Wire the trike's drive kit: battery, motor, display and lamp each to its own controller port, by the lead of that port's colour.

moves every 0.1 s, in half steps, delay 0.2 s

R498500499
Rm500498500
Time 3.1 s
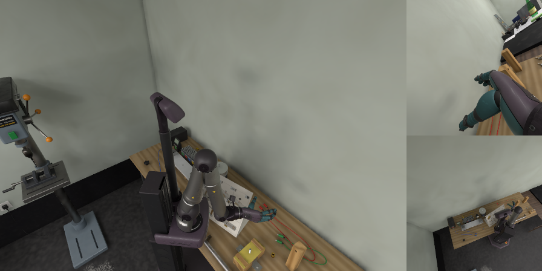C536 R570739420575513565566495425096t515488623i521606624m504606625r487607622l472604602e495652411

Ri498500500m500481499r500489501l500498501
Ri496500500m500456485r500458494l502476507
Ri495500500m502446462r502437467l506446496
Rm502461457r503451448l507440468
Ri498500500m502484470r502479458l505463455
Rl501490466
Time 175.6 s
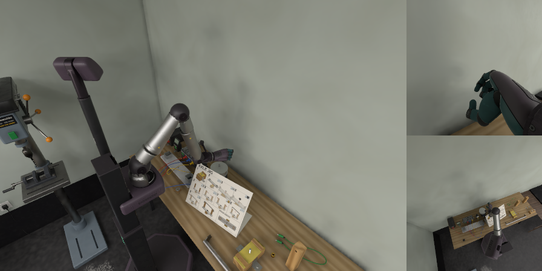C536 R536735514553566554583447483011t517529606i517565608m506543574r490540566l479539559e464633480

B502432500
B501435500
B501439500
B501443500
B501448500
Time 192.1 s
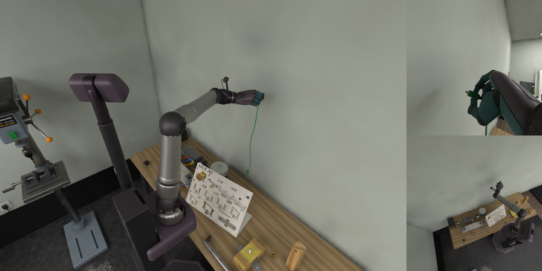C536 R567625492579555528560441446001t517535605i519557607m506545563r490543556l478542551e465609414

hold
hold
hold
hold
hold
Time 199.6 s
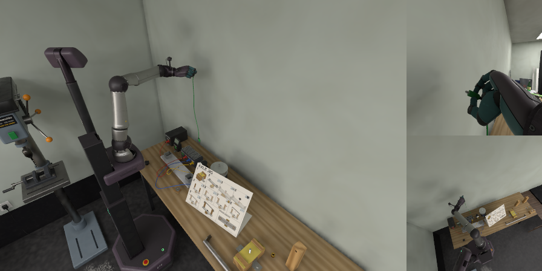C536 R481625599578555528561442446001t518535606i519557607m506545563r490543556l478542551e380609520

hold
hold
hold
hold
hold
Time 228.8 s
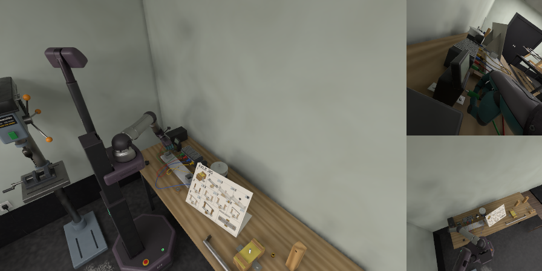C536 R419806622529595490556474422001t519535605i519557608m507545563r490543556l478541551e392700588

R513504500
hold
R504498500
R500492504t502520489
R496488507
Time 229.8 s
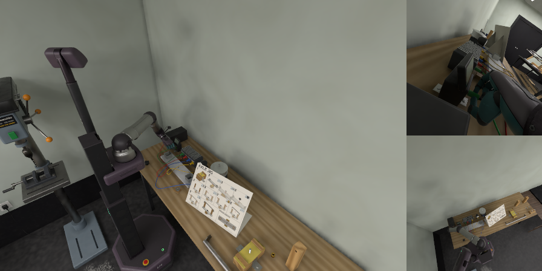C536 R421805624530595490558474423001t518535605i518557608m507545563r490543556l478541551e392700588

R508504502
R510504507
R509500513
R509500518
R507500521501498498500
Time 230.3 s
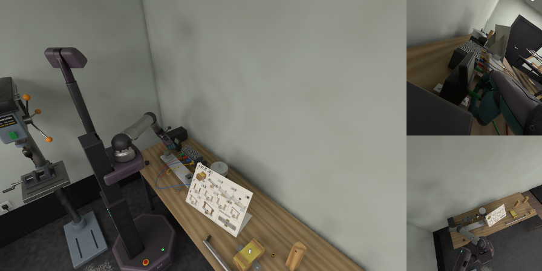C536 R421806624530595490558474423001t518536605i518557608m507545563r490543556l478541551e392702588

R509502522
R514504521t503519488i505478485
R520504519
R522500513
R524494514
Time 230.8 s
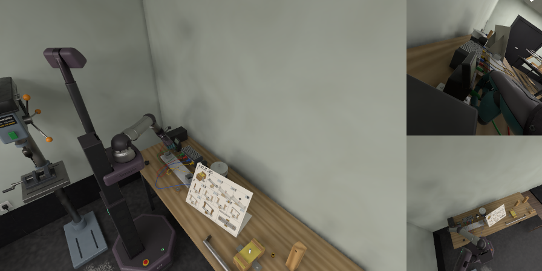C536 R421807625530595490558473423000t517538605i518560608m507545563r490543556l478541551e391705588

R521490517
R519488521
R515492523
R513498522
R510500512
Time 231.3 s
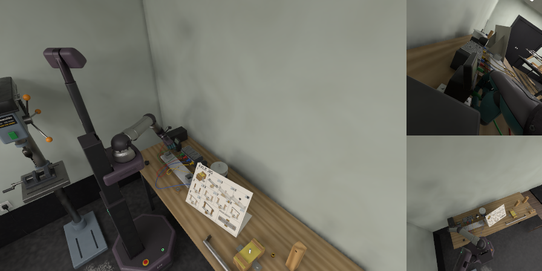C536 R422806626530595490558473423000t515538605i518560609m507545563r490543556l478541551e391704588

R503498499
R500496491e501482503
R497496487e499480502
R496496487
R496498489
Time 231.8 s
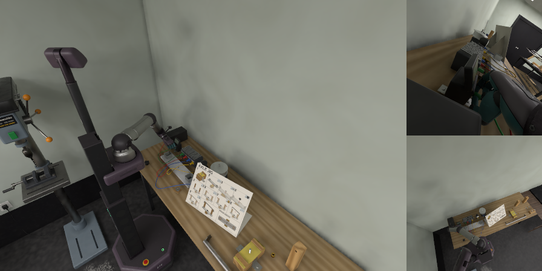C536 R423806626531595491558474423000t516538604i518560609m507545563r490543556l478541551e392703588

hold
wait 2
R498498495t501511494i502488493
R499498497t500501500i500499500
Rt500498500i500502500
Rt501496500i500504499
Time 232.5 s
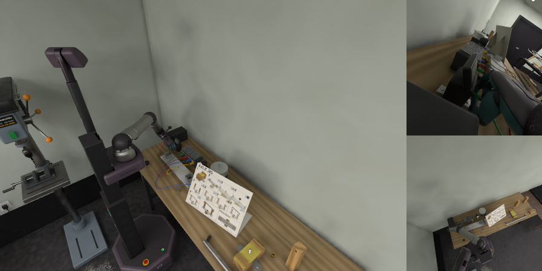C536 R423806625530595491559474424001t517536605i518558609m507545563r490543556l478541551e392701588

Rt500493500i499507498m500499503r500499502l500499501
Rt500493501m500499507r500497503l501497503
Rt500497501i500503500m500498507r500498506l500498505
Rt500501501m500500506r500499504
R498494499t500499500i500501500m500500504l500500502
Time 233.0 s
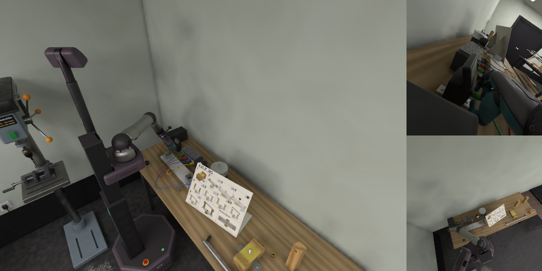C536 R423806625530595491559474424011t517528605i517565608m507544566r490541557l478540552e392702588

R496486498t500499500m500500503r500500502l501500502
R491470500
R484452501504498497500r500500502
R476440499508494493500r500500502l500500502
R470432498514490485500r500500502
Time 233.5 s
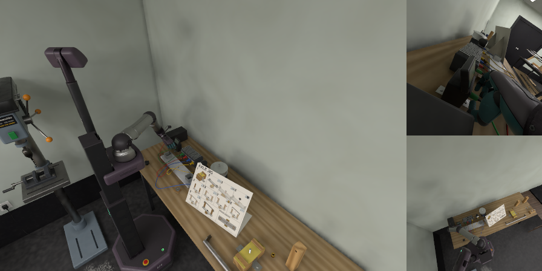C536 R422803625531595491559474424013t517527606i517567608m507543574r490540563l479539557e392700588

R466432492520484479500r500500502
R463434488527482473500l500500501
R460434487530478470500
R454430488533478470500
R447424489533478470500
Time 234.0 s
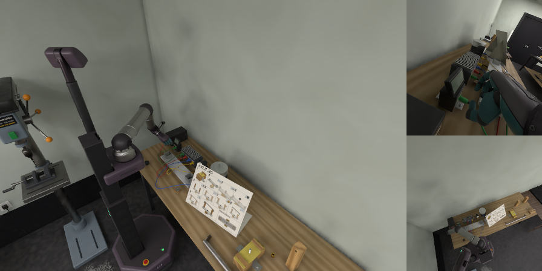C536 R417792626541591503562475426013t517527606i517567608m507543574r490540566l478539559e388684588

R439416492533478470500e421426492
R431408495533478470500
R425402498532478471500
R431412499530480475500
R445430499522484482500
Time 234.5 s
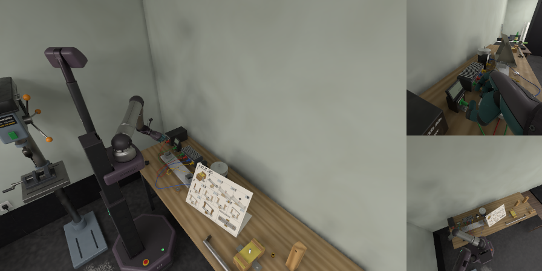C536 R405774625557575534569478431013t517527606i517567608m507543574r490540566l478539560e375668587

R465454498515490487500
R481474497
hold
hold
hold
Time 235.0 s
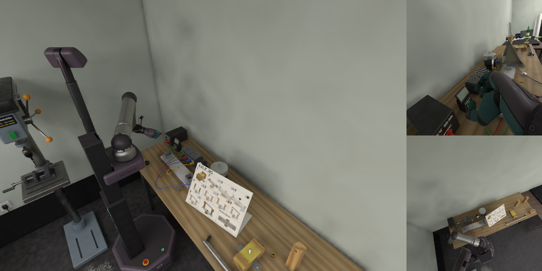C536 R396762626561563548573479435013t517527606i517567608m507543574r490540566l478539560e365659584

hold
hold
hold
hold
hold
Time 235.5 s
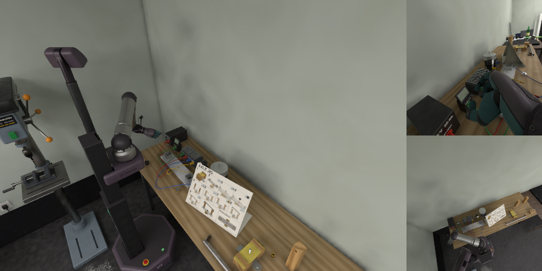C536 R396762626561563548573479435013t517527606i517567608m507543574r490540566l478539560e365659584

hold
hold
hold
hold
hold
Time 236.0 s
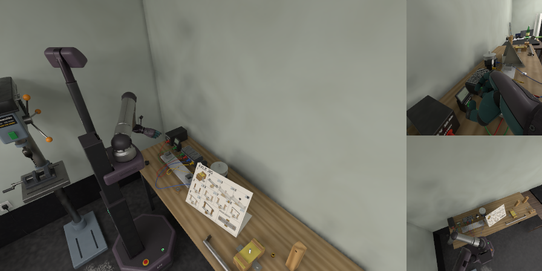C536 R396762626561563548573479435013t517527606i517567608m507543574r490540566l478539560e365659584

done
